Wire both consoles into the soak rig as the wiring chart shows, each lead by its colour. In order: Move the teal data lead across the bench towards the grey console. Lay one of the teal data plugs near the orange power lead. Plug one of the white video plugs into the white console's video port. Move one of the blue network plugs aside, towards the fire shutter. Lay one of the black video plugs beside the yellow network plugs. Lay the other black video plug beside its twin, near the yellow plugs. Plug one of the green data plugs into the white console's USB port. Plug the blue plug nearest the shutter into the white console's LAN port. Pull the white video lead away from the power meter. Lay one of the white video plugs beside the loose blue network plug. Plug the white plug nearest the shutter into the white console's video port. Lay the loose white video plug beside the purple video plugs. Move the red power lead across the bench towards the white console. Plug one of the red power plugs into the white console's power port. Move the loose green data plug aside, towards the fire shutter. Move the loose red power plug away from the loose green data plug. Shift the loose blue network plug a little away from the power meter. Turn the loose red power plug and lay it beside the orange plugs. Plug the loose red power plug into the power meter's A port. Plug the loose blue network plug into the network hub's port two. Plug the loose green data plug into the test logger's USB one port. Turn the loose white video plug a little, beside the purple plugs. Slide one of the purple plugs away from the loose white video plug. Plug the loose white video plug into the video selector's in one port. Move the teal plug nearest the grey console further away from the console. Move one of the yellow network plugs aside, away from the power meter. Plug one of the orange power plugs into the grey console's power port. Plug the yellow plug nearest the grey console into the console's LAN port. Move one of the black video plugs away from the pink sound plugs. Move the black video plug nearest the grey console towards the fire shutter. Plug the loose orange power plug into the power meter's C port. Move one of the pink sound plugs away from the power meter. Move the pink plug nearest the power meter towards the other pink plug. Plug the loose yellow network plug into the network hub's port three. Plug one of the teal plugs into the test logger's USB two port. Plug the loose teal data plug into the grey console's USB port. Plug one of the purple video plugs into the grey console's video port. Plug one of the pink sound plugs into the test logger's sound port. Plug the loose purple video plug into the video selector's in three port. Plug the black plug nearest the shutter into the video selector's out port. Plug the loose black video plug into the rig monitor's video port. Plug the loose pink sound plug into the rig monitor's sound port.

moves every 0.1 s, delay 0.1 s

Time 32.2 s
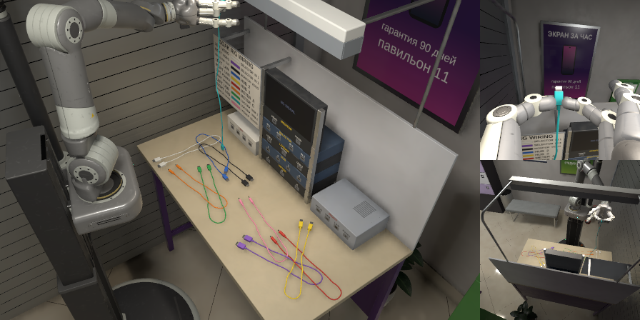C543 R483652603590504543543499410009t500481658i530597675m500513660r470597675e389615486

R496502462499516503500t500504498i500499501m500492495r500499501e479501498
R495502458499519503500t500505498i500498501m500491495r500498501e494500495
R495504456499520503500t500506497m500490494e500500495
R496505455499520503500i500498501e499500496
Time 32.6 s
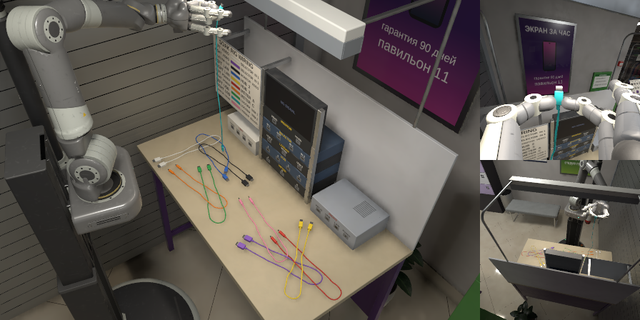C543 R481652587597507522522500402008t500481658i530597675m500513660r470597675e380616485

R494505455499519504500t500507496m500489493r500499500e500499496
R494506453499520504500e500499497
R495507451499520504500e501500498
R497508450500520504500e502500496
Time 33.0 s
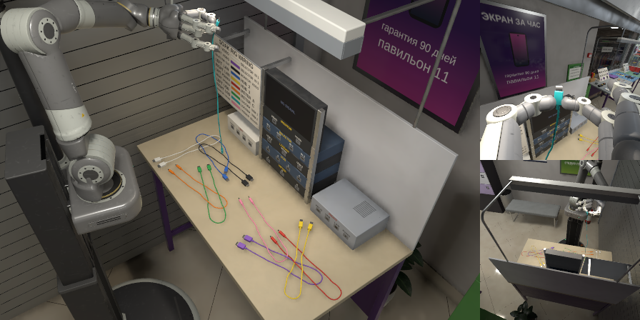C543 R479655567599513494494499400008t500481659i530595676m500512659r470595676e377616483

R496509450500519504500e503499496
R497509450500519504500e500500496
R499509450500518504500e499500496
R502509449501517504500e496501496
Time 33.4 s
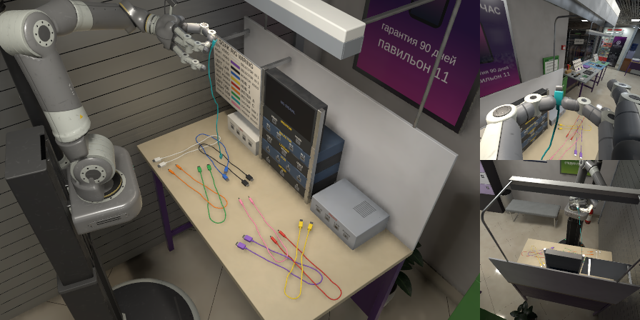C543 R477659544593518468468498405008t500481659i530595676m500512659r470595676e376616480

R504509449501517503500e497500495
R506509449501516503500e499500495
R509509450501515503500e497500496
R511509450501514503500e497501499
